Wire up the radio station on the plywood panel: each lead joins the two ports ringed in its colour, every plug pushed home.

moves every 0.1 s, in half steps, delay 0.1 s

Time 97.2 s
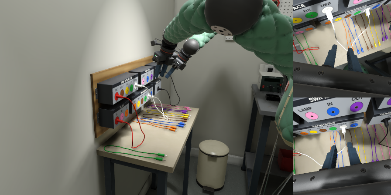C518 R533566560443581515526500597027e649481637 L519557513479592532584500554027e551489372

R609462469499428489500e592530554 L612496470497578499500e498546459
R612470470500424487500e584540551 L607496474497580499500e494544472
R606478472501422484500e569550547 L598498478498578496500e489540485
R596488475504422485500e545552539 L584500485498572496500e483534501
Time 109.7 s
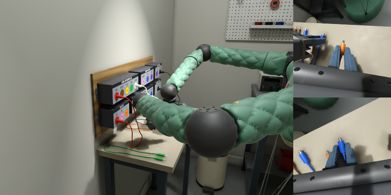C518 R542634517521597488447501415023e602536619 L528622492556578527469550419012e541555361

hold
hold
hold
hold
R506476504
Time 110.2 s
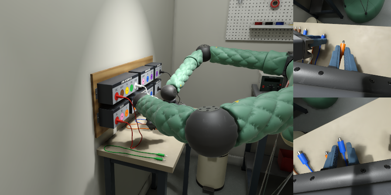C518 R542635517520597488447501415023e601537619 L528622492556578527469550419012e541555361

R509456509497500499535
R504454514490496487500
R498466519484490475529
R495480527480488467500
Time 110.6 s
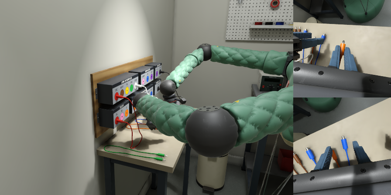C518 R543627519527595484449500414060e604536622 L528622492556578527469550419012e541555361

R496490535481488465500
R497494541484488470500
R500496538487490477500e492532493 Le494506511
R501496526
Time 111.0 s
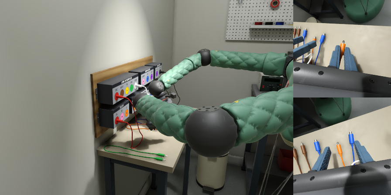C518 R541625526550583476457500410060e604544622 L527622492556578527469550419012e541555361

R502496510498498496500
R503496501
hold
hold
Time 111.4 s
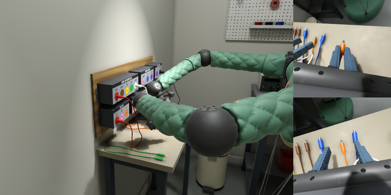C518 R541625528553581475458499409060e604545623 L528622492556578527469550419012e541555361

hold
R503484501500500500540
R503472501500500500540
R503468501500500500540
R503472501500500500540
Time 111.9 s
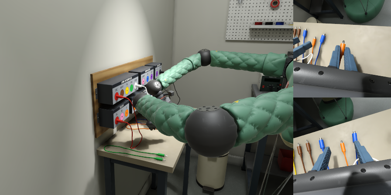C518 R541623528553581475458500409068e604544623 L528622492556578527469550419012e541555361

R503480501500500500520
hold
hold
hold
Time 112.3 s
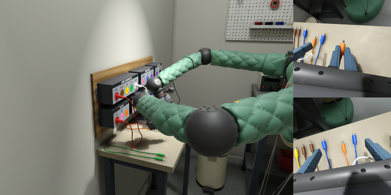C518 R541619528553581475458500409109e604543623 L528622492556578527469550419012e541555361

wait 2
R503498501500500500460
R503498501500500500460
R503496501500500500460
R503496501500500500460
R503496501501500502460
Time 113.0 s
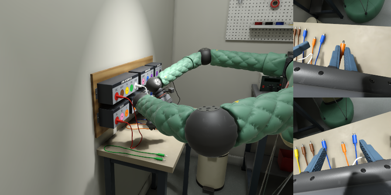C518 R541619528554581475458500409073e604543623 L528622492556578527469550419012e541555361

R503498501501500502460
R502498499500500500471
hold
hold
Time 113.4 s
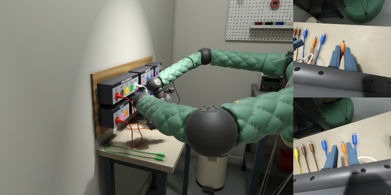C518 R541619528553581475458500409022e604543623 L528622492556578527469550419012e541555361

hold
R503504501
R503518501500498500500
R503530501500496500500e487524486
R503532501500496500500e486522484 Le496514511
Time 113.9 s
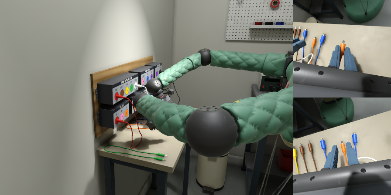C518 R541622528554581476459500409022e604544623 L528622492556578527469550419012e541555361

R503534501501496502500e484522485
R503536501501494502500
R505530502
R510530502
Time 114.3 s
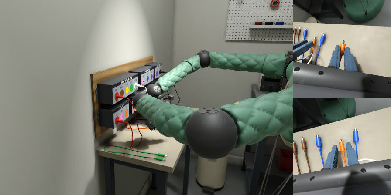C518 R541630528554581478462500407022e602547621 L528622492556578527469550419012e541556361

R508520503
R505508502
hold
R502498499500500500478
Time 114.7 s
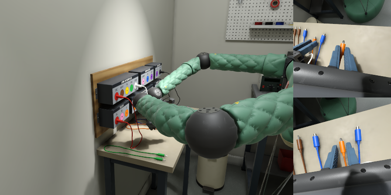C518 R542634528554581478462500407022e603550621 L528622492556578527469550419012e541556361

hold
hold
hold
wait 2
R503468501503500512500 L503486501503496505500
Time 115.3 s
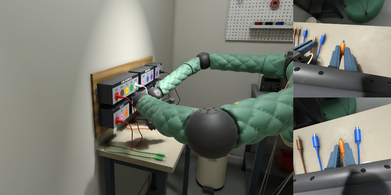C518 R542634528554581478462500407012e602550621 L528622492556578527469550419012e541556361

R505438502508500523500e510450511 L505472502504492514500
R518406509511500528500e524426524 L518450505505492515500
R533394518512500525500e537422531 L529432511504492514500
R542388529509500520500e549426539 L538420515501494511500e499468498
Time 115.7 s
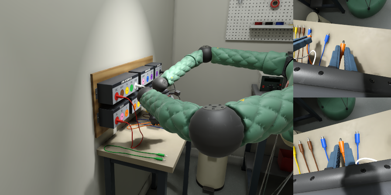C518 R544620530541590484462500407012e606539625 L530615493548582532469550419012e543552357

R546388536507500514500e554434539 L541410521495496509500e492456511
R550388541504500509500e558442539 L545404525490496507500e484450527
R551390538503506505500e559450536 L545402525485494505500e482446537
R540384530501522502500e557450531 L538392520477480498500e485438538
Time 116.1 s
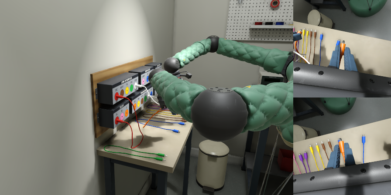C518 R552599536531594487462500407012e619523635 L537599497542585531469545417012e543543357

R529380519499540498500e553450524 L529384515472462491500e488434536
R517376503498556496500e544448514 L518378509470448488500e498428528
R506378493496564497500e539450508 L511378504469440486500e502424523
R499396485496570497500e534456506 L507392501469434486500e508430516
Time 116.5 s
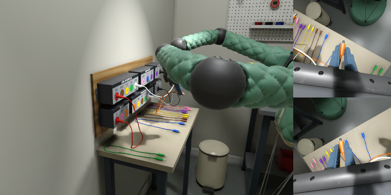C518 R559574540526594480439500421012e633510641 L543575500539589524493529404012e542527362

R498420481495572498500e531462505 L505416502473432489500e511440510
R497450479495576498500e529470504 L502446499476426491500e514452498
R494474478495576498500e527476505 L502474495480424494500e516466488
R493490475493576499500e523476502 L499490489487424495500e521478475
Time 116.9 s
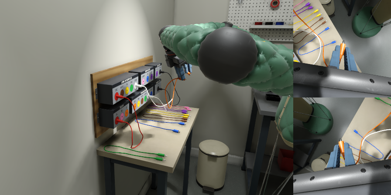C518 R558556536511593465404500471012e642500643 L544556500534591525550505414012e545512362

R493496470493576499500e521470497 L499496485494424496500e525482464
R493498470494576501500e518462491 L498496481498424496500e528488456
R493496470495578503500e517452483 L495496480503422496500e529492453
R493496475495578503500e514440473 L493496481505422497500e528492456
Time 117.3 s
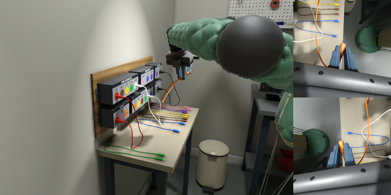C518 R556556530489591460404500527012e648491642 L543556497519591537589500455012e552507353

R492498479494578505500e511426462 L491498482506422499500e529490462
R491498485494574505500e507418450 L484498481507426501500e527488468
R490496489494572507500e504414438 L478498482509430500500e522488476
R487496491494570507500e497410424 L469498481509430500500
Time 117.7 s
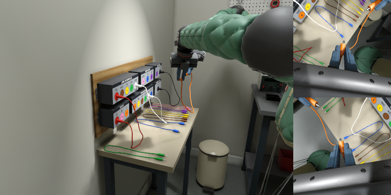C518 R553556525465589469434500575012e653475635 L539556492495588546599500510012e560505343

R485498492495568509500e490410412 L461496478508432503500
R481498493498570510500e479412399 L452500478509430505500
R478496495498568510500e466436408 L446508479510432506500
R471496498498572510500e446468424 L437518483508428507500
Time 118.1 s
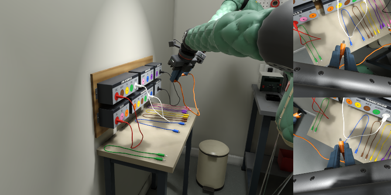C518 R549556523448585489479499598012e653454617 L530557487470585544582499558012e564502339

R462496504500574509500e436478420 L429534489505426506500
R457496511502568508500 L422552499503430507500
R452494516501550506500 L422572512501450506500
R454492519502528504500 L427586523499474503500
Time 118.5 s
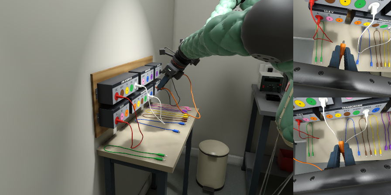C518 R540556524445582517528500596012e644446599 L514566485448581526544499590012e560499346

R455492521e465514486 L434596529500488500500e449534561
R457494520500502500500e470518497 L440598528e453538555
R455498521e466524503 L440600528e455546554
R457508520e461530503 L444590526e458548551
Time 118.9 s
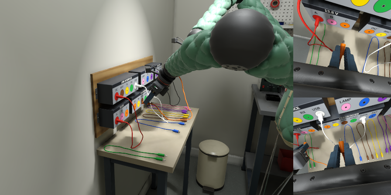C518 R529555528446581521536499593012e638447594 L499587491446581521536499593012e550504358

R464528517e449550519 L454570519e467540542
R473534513e446564536 L471548514e476530533
R488520508e464546526 L490520507
hold
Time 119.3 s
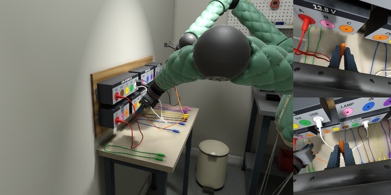C518 R521561531446581521536499593012e631455598 L489601494446581521536499593012e544511366

hold
hold
hold
L499500503
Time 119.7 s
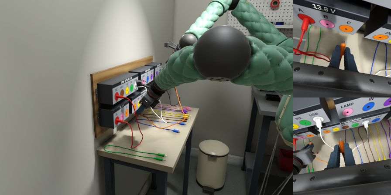C518 R522561531446581521536499593012e631456599 L490600494446581522536499593012e544512366

R500502504
L501498502
hold
hold
